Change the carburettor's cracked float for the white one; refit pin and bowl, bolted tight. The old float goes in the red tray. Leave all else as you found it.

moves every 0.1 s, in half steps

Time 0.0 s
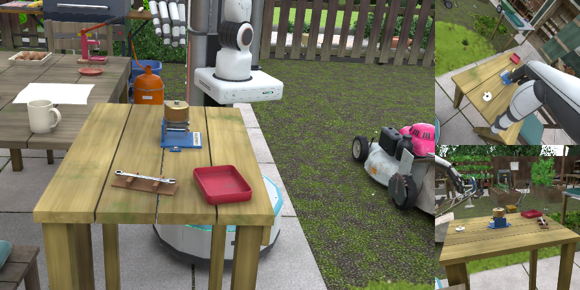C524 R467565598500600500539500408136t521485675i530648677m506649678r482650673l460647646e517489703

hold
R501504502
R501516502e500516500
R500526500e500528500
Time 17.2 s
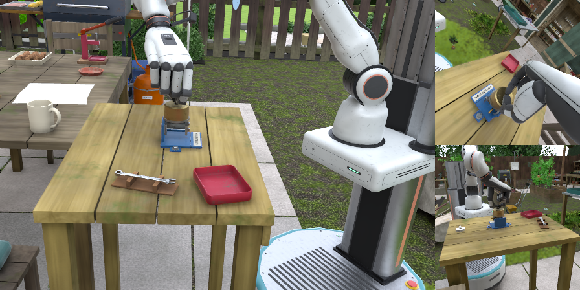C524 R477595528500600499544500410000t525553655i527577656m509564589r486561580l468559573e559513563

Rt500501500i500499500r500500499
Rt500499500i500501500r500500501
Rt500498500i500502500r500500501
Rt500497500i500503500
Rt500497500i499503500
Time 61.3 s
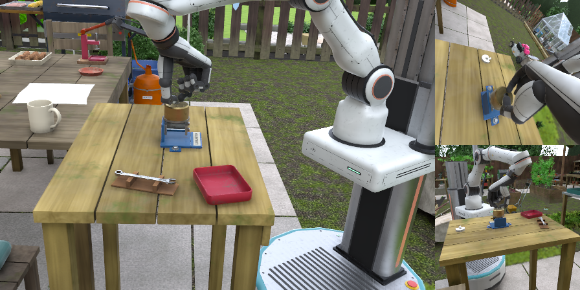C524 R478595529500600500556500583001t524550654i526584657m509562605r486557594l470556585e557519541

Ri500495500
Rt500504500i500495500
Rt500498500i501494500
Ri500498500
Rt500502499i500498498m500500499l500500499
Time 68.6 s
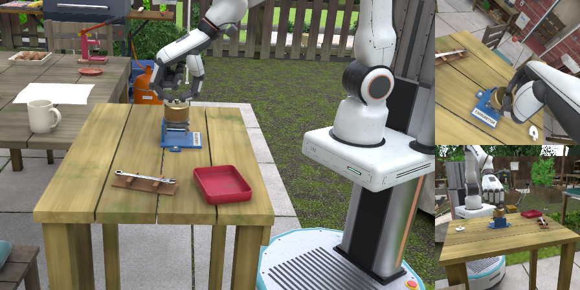C524 R477595529501600499401501490002t524549655i526585657m509561605r486557594l470555584e602494564

R503498501503538501500
R503498501503542501500
R503498501503550501500
R503498501503554501500
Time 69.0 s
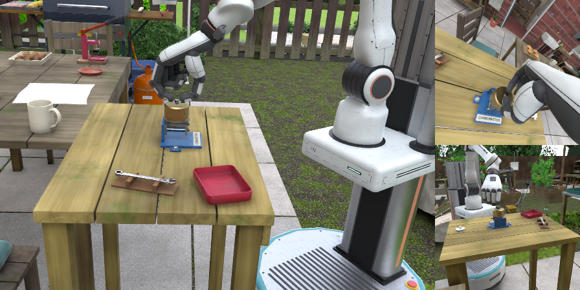C524 R478594530500600499403500524002t524549655i526585657m509561605r486557594l470555584e602494562

R501498502503558501500
R500500500502568499500
R502500499502582499500
R504502498502592499500
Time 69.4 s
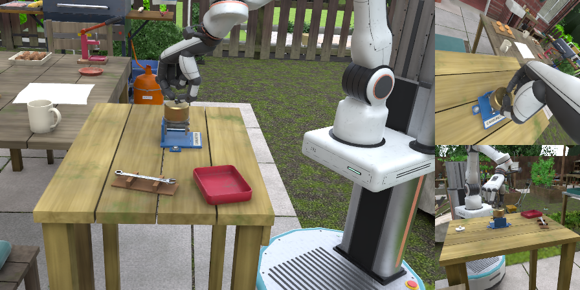C524 R478594530499600499431500573002t524549655i526585657m509561605r486557594l470555584e594496556

R504502498501596497500
R504502498503594496500
R504502498503598496500
R504502495500600496500
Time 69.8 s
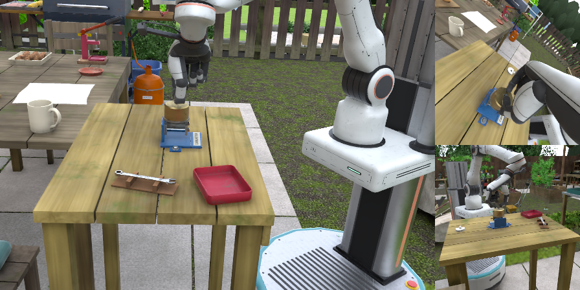C524 R478594529498600500497500600002t524549655i526585657m509561605r486557594l470555584e576505546

R503502496498600496500
R504504498500596496500
R504504498500574496500
R501504497498536496500
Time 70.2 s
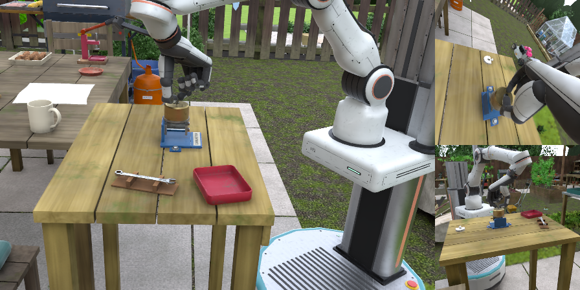C524 R478594529499600501555500583002t524549655i526585657m509561605r486557594l470555584e559518541

hold
hold
hold
Rt500505500i500495500
hold
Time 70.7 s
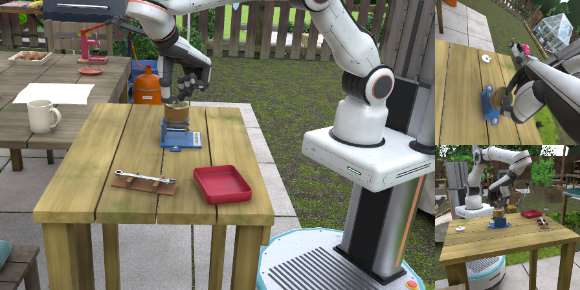C524 R478595529500600500556500583001t524550655i526584657m509561605r486557594l470555584e557519541

Rt500505500i500495500
Rt500499500i500495500
Rt500498499i501495500
Rt500501499i500499499
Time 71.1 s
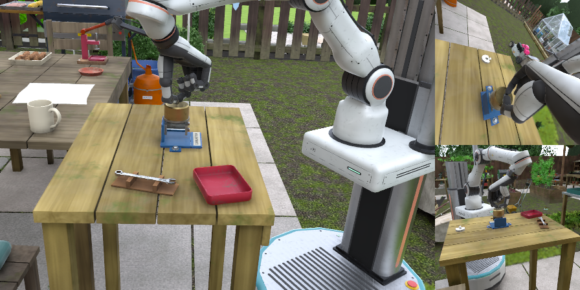C524 R478594529500600500556500583000t524551655i526579658m509561605r486557594l470555584e557519541

Rt501504498i501497497m500501499r500500498l500500499
Rt501506498i501496497m500500496r500500496l501500496
Ri501495497m500500495r500500496l501501496
Rt501506498i501494497m500500495r500500496l501501496
R502498504500482500500t500504498i500496498m500500495r500500496l501501496
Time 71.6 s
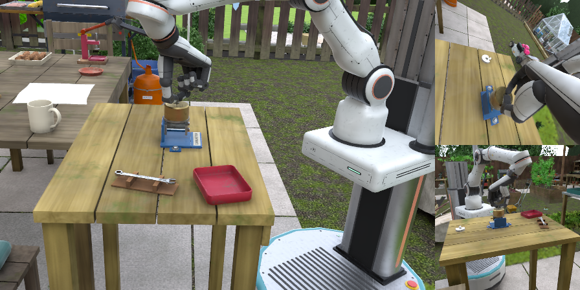C524 R478594528500600500556500583000t525553654i527578656m509562601r486557590l470556581e557519541

R502498504500446500500t500503499i500497499m500500496r500500496
R503498505501418502500m500500496r500501496l500501497
R501498506501406502500
R500498504501404502500
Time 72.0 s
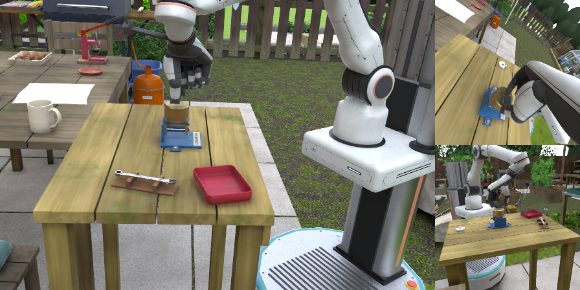C524 R478594529501600500506500600000t524553655i526578656m509562595r486558585l470557576e570509543

R499498503499400503500
R499498503498402501500
R499498503500404500500
R499498503499404503500
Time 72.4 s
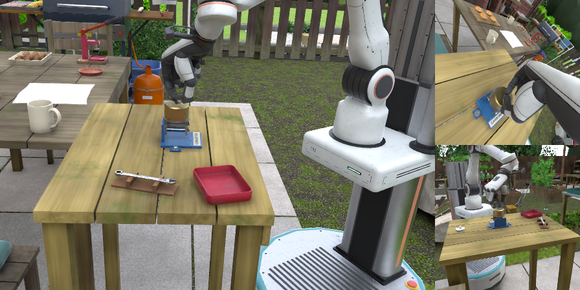C524 R478594530502600500436501577000t524553655i526578656m509562595r486558585l470558576e589498553

R499498503499410503500
R501498502499424503500
R501500502497438504500
R501500502496440502500
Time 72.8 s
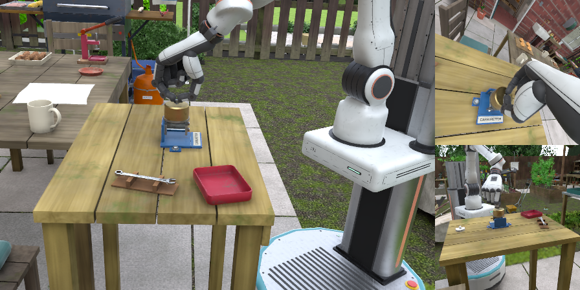C524 R478594530501600501406501533000t524553655i526578656m509562595r486558585l470558576e600495561

R501500502498448501500
R500500500498454501500
R500500500498460501500
R501500502498462501500t501504498i500497499m500501501r499501500l500500501
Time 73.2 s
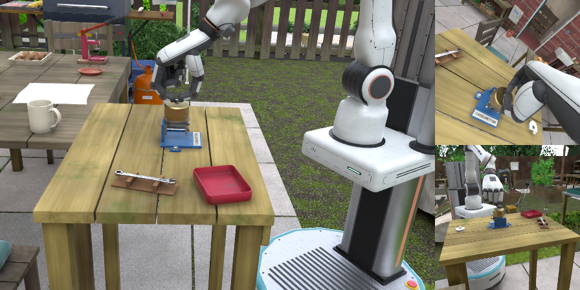C524 R477594529501600501400501492000t524553655i526578656m509562595r486558585l470558576e603494564

R501500502498464501500m500501500r499501499
R501500502498464501500m500501498r499502498l500501499
R500500500500460500500
R500500500500460500500
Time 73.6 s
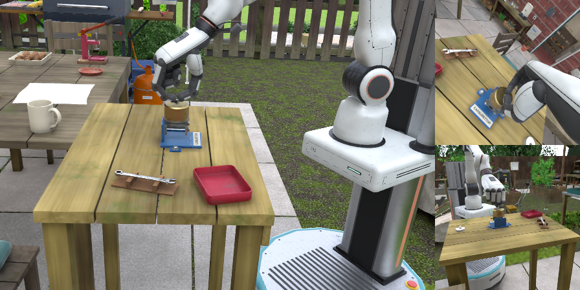C524 R477594530500600501407500464000t524553654i526578657m509563593r485560583l469558575e601494564

R500500500497460499500
R502500499497460499500t501506497i501496498m500500498r500501498l501500499
R502500499497460499500
R502500499497456499500i501495498m500501497r500501497l500501498
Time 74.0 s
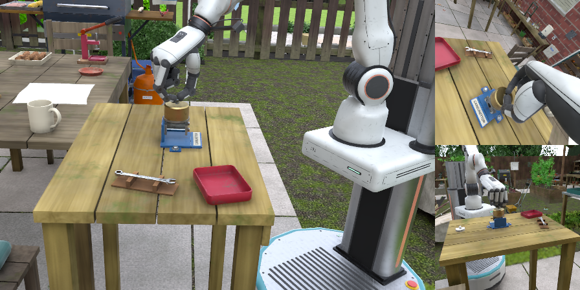C524 R477594529500600501422500437000t524553654i526578656m509563591r486560582l469559574e596495565

R500500500500446500500
R500502500500438500500
R500502500499434498500
R502502499499424498500
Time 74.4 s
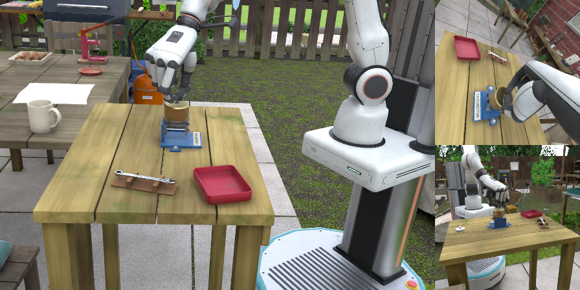C524 R477594529499600501451500413000t524553654i526578657m509564590r486561580l469560573e585498566

R502502499499410498500
R502502499501404497500
R504502498502404495500
R504502498502422495500
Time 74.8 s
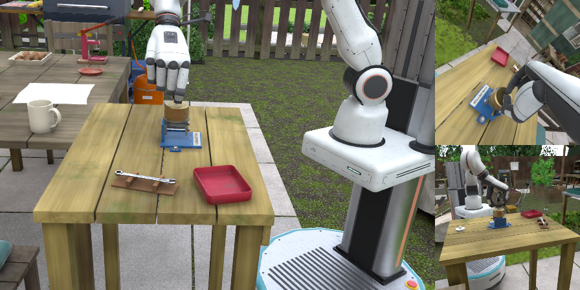C524 R477594528498600500526500403000t524553654i526578657m509564590r486561580l469560573e565508564

R503502501500458496500
hold
hold
Ri500496499l500500499
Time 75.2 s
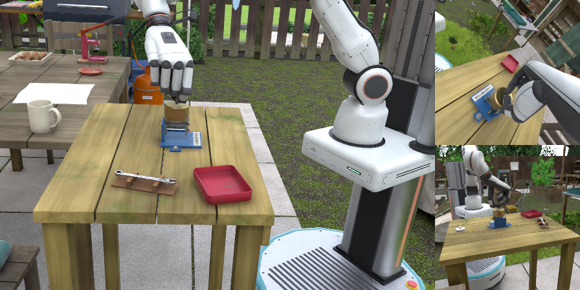C524 R477594528500600499543499410000t524553654i526578657m509564590r486561580l469560573e559512563

Rt500503499i500498500l500500499
Rt500499500i500501500l500500501
R503502501l500500501
Rt500498500i500502500
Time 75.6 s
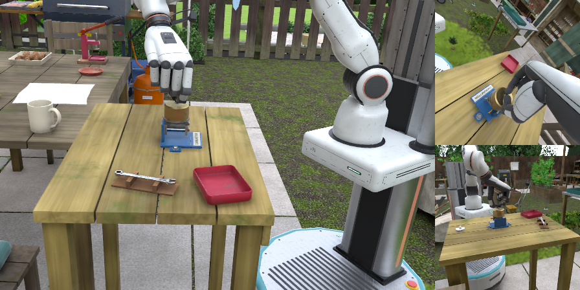C524 R477594528500600499543499410000t524553654i526579657m509564589r486561580l468560573e559513563

Rt500497500i500503500
Rt500495500i499506500m500500501r500500501
Rt501490501i499511500m500499507r500500504l501498505
Rt500486500i498514500m500497510r500499506l502497507
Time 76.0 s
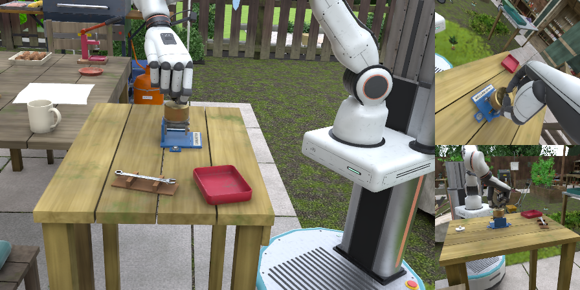C524 R477595528500600500543500410006t524547655i525585657m509564591r486561581l468559574e559513563

Rt499483503i498516501m500498511r500498505l501498505
Rt496483512i497513508m500500508r500496506
Rt497490510m500501505r500498506l500500502
Ri498506507m500500503r500499507l501500502
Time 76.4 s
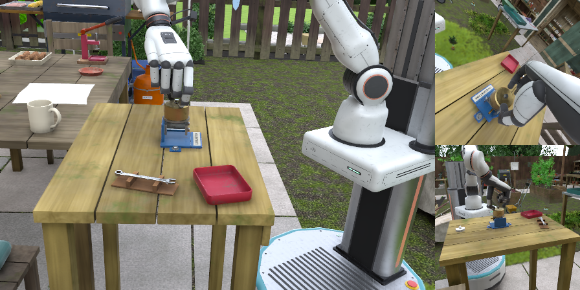C524 R477594528500600500543500410031t522530663i522603664m509562603r486557589l469557580e559512563

Rt499496503i499504504r500500503l501500502
Rt502495502r500500502l501500502
Rt500495502i500501501r500500501l500500502
Rt498495501
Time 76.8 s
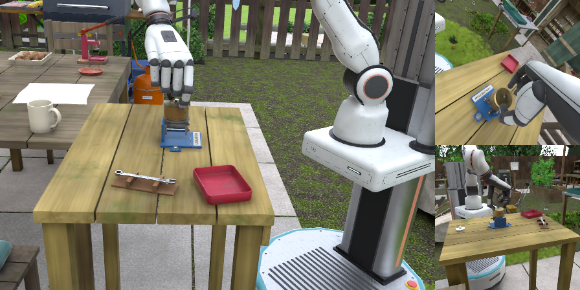C524 R477593528499600500543501410033t521530664i521607667m509562605r486557593l469557582e560512563

R502504504t497494502l501499502
R502498504499504498500t498494501l501499501
R501486502499518498500t501498501l501499501
R501478502500532500500t502501500
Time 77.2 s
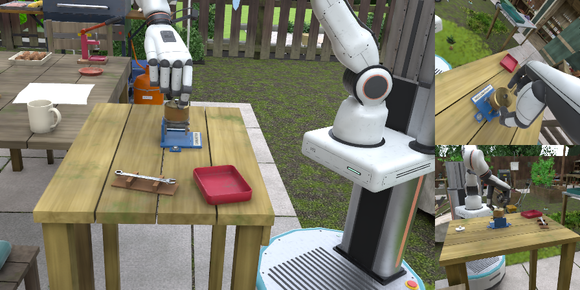C524 R477593528500600500540500408039t519524665i521607667m509562605r486557594l470556584e561511564

R504478503498544501500
R503482501498550501500t501501500
R501484502499550503500
R501486502501550502500
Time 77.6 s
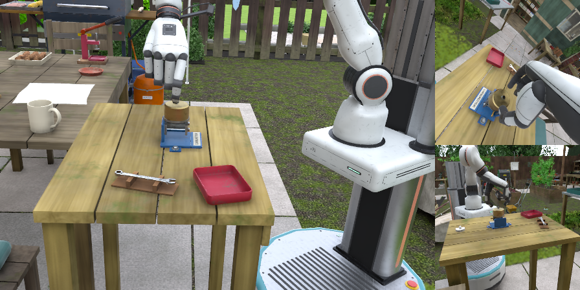C524 R477589529501600500503500400037t521526666i521607667m509562605r486557594l470556584e571505565

R504488503501548502500
R503488501499544503500
R503490501499534503500
R503492501499520503500
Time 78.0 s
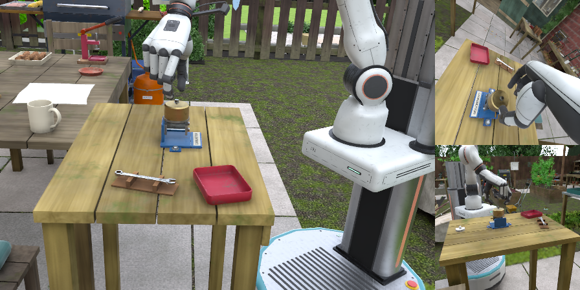C524 R477587529501600500473500404037t521526666i521607667m509562605r486557594l470556584e581500566

R501496502499510503500
hold
hold
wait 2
Ri500501501m500500501
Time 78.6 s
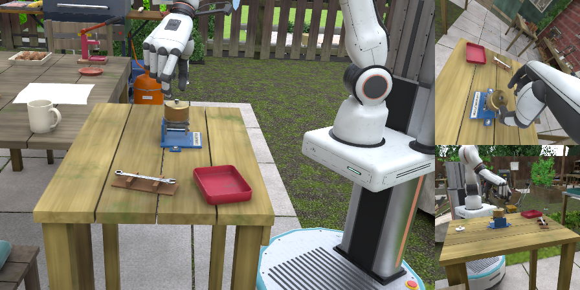C524 R477587529500600500467500406037t521526666i521607667m509562605r486557594l470556584e583499566

Rt501493505i501509506m499501511
Rt502480510i504523511m498508538
Rt501469510i506533509m498542564
Rt496474505i510528503m501574557
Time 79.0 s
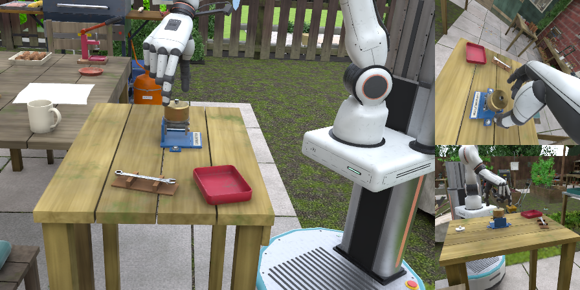C524 R477587529500600500467500406090t522500677i527639679m508584661r486557594l470556584e583499566

Rt499481500i504515499m502568532
Rt501489499i506505499m501541507
Rt502493499i503503499m501522501
Rt500497499m500512500
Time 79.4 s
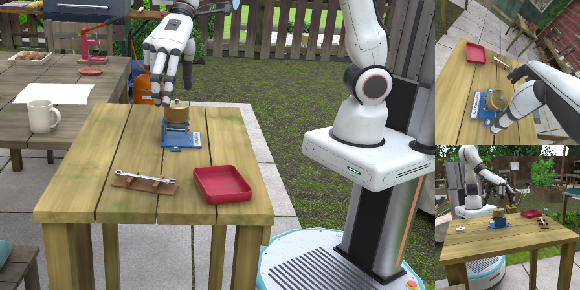C524 R477587529500600500467500406136t522485675i533648677m509642678r486557594l470556584e583499566

R503500501500502500500t499507501i501494501m500493500
R503502501500508500500t500513501i500488501m500489499
R503508501500516500500t500514502i500486501m500489500
R502514499501526502500t500510501i500489500m500491500
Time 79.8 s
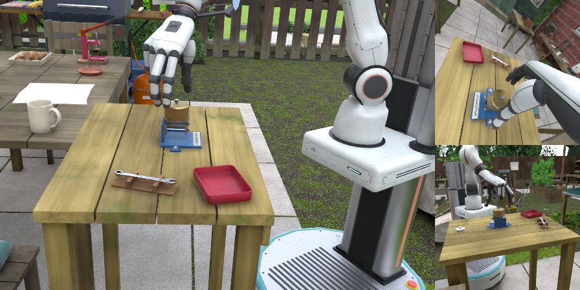C524 R477589529500600500458500409116t521497677i533634678m509636678r486557594l470556584e584498566

R504520500499538503500i500489499m500488500
R506524499499546503500i500490500m500488500
R504524500499546503500t500501498i500489500m500489500
R504524500499544503500t500507499i500494500m500495500
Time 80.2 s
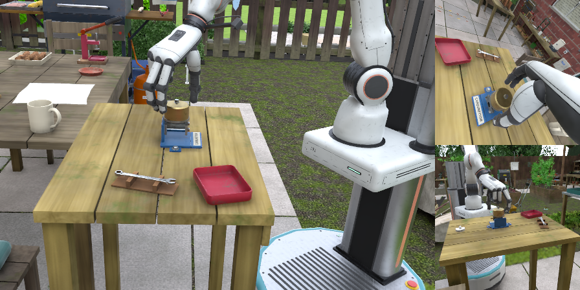C524 R477594529500600499431499428098t521502677i533621678m509621678r486557594l470556584e593496565

R504520500499538503500t500510500i500496500m500496500
R504514498499528503500t500511500i500498500
R503508501499516503500t500503500i500496500m500496500
R501502502501506502500t500499500i500499500m500499500
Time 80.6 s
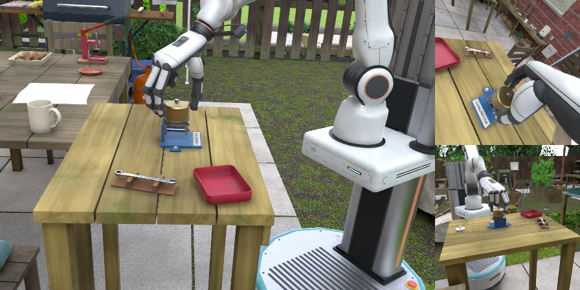C524 R478597529498600498419498442084t521512677i533617678m509617678r486557594l470556584e597495565

Rt500502500
R502498499t500510500i500497500m500496499r500500498l500500499
Rt500500499i500501500m500501500r500500499l501500500
Rt500501500r500500501l500500501
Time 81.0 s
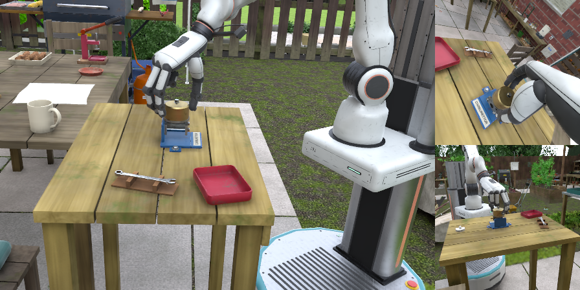C524 R478597529498600499419498442080t521515677i533616678m509616678r486557593l470556584e597495565

Rt500498500r500500501
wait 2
Rt500504500i500496500m500496500
Rt500505500i500495500m500495500
Rt500505500m500495500
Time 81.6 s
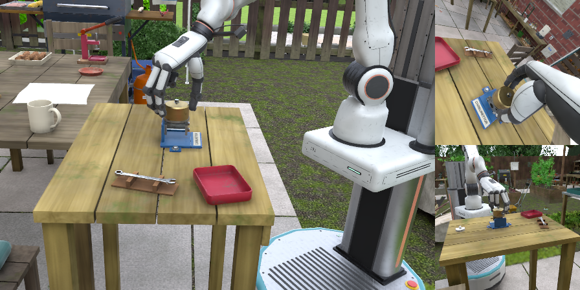C524 R478597529498600499419498442076t521517677i533615678m509615678r486557594l469556585e597495565

Rt500504500i500495500m500495500
Rt500504500i500495500m500495500
Rt500504500i500495500m500495500
Rt500504500i500495500m500495500
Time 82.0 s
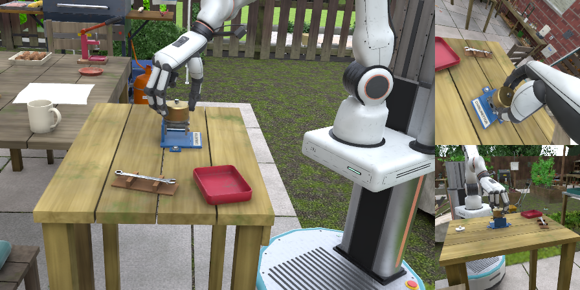C524 R478597529498600499419498442064t522523677i533609678m509608678r486557594l469556585e597495565

Rt500504500i500495500m500495500
Rt500504500i500495500m500495500
Rt500501500i500499500m500499500
Rt500509499i500497500m500496499r500500498l501500498
Rt501517498i499493499m500493498r500500496l501501496
Rt501521496i499491498m500491497r500500496
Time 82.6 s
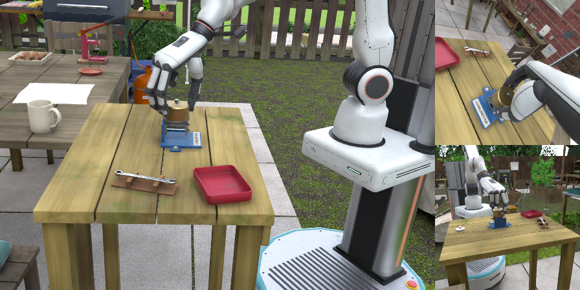C524 R478597529498600499419498442058t521525677i533605678m509606678r486557591l470556582e597495565

Ri499491498r500500496l501501496
Rt501521496i499488498m500488497r500500496l501501497
Rr500500496l501501497
Rr500501496l500501497
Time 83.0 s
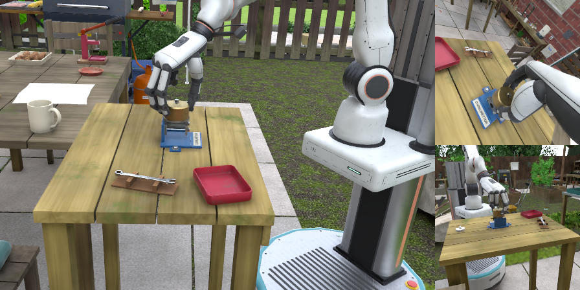C524 R478597529498600499419498442057t521526677i534604678m509605678r486557587l470557578e597495565

Ri499489498r500501496l500501497
hold
R501496502t502521496r500501496l500501497
R501492502
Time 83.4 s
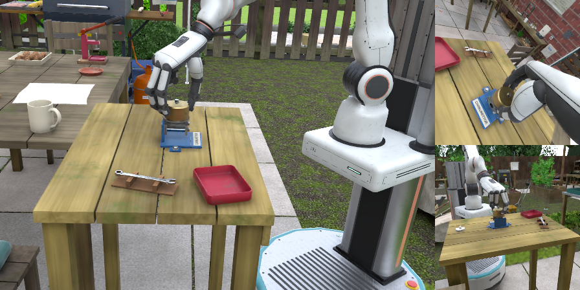C524 R478597529498600499419498442057t521526676i534604678m509605678r486558582l469559574e597495565

R501484502
R503474501r499502498l500500498
R502462499
R501452497
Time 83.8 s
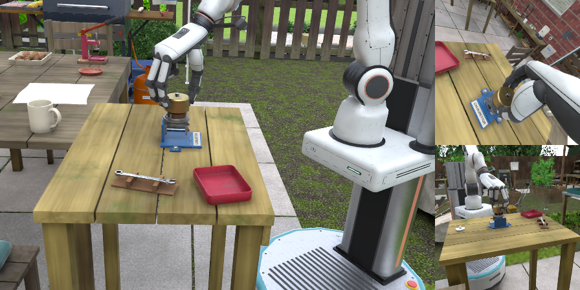C524 R477591529498600499419498442057t522526676i534604678m509605678r486560580l469559572e599495565

R499452485
R499468446
R497486411
R495506399
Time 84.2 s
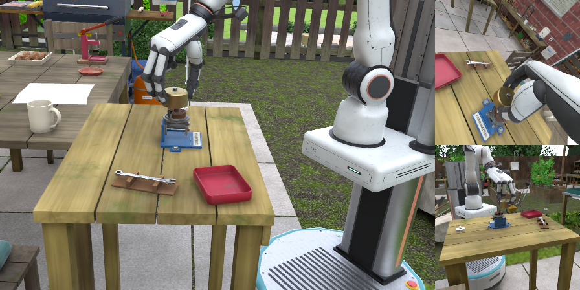C524 R477585515498600499419498442057t522526676i534604678m509605678r486560580l469559572e599495564

R495524403
R497554420
R498576431
R498586440
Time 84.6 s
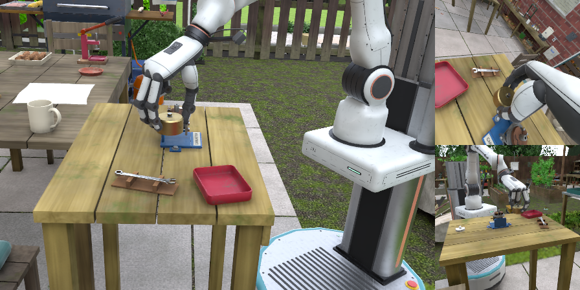C524 R475598498499600500419499442057t522526676i534604678m509605678r486560580l469559572e591497558

R500584448
R500572466
R501554481
R502530495
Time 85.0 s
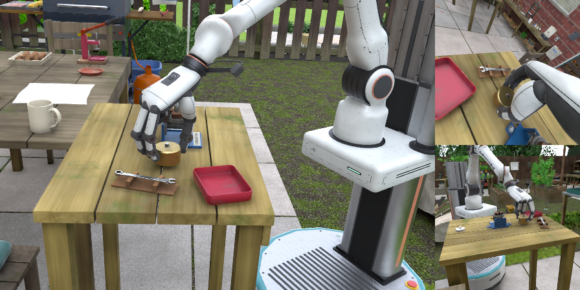C524 R475612491499600499419499442057t522526676i534604678m509605678r486560580l469559572e584500553

R503516501
hold
hold
R501498502
hold
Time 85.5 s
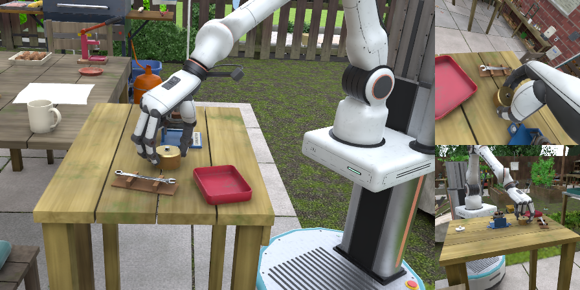C524 R475613491498600499419498442057t522526676i534604678m509605678r486560580l469559572e583500553

hold
R501500502
R501504502
R501504502
R501504502
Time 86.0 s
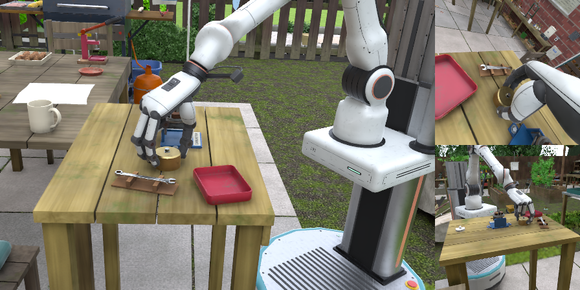C524 R475614491498600499419498442057t522526676i534604678m509605678r486560580l469559572e582501553

R501504502
R501498502
hold
R503498501
hold
Rt503521496i498489498r500501499
hold
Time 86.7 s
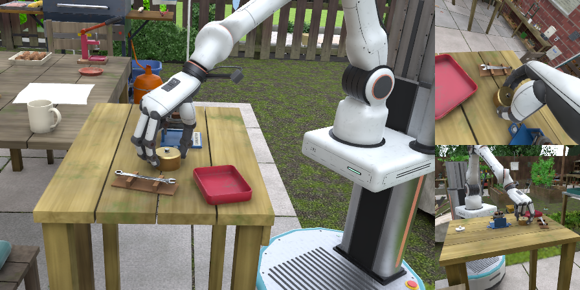C524 R475615491498600499419498442057t522526676i534604678m509605678r486560580l469559572e582501553

Rt502519497i498490498m500490497
Rt500509499i500495499m500496499
Rt499500500i501500500m500501500r500499500
Rt499499500i500501500
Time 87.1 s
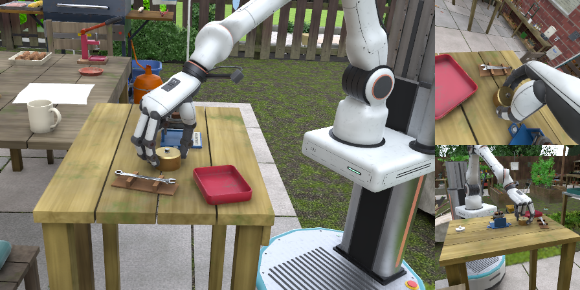C524 R475615491498600499419498442059t523525677i534605678m509605678r486560579l469559572e582501553

Rt499499500i500502500m500502500
Rt500498500i500502500m500502500
Rt500497500i500504500m500504500
Rt500491500i500510500m500510500r500497504l501497503
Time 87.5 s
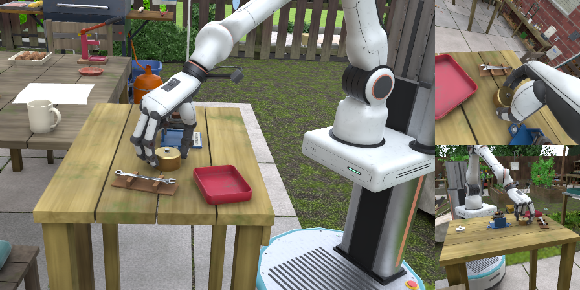C524 R475615491498600499419498442064t522522677i534608678m509608678r486560579l469559572e582501553

Rt499487500i499514500m500514500r500498509l501497508
Rt499491500r500499507l501498506
Rr500500505
Ri500502500r500500503l500501504
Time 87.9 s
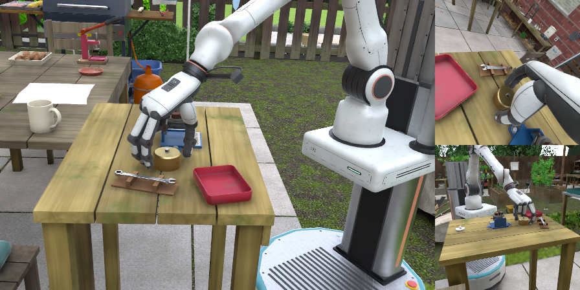C524 R475615491498600499419498442089t521511677i533621678m509622678r486558587l469556579e582501553

hold
R501494502r500500503l500501504
R501486502r500500503l500500502
R501472502r500500503
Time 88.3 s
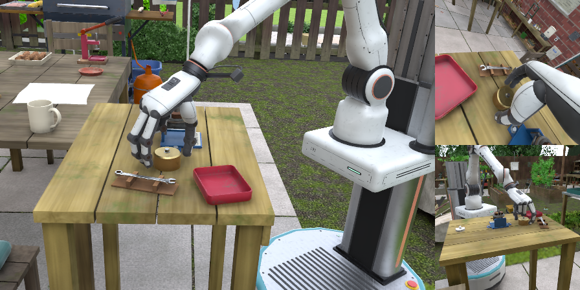C524 R475614491498600499419498442090t521511677i533622678m509622678r486557591l469557583e583500553

R503458501r500500503l501499501
R503452501
R501452502l501499501
R501462502
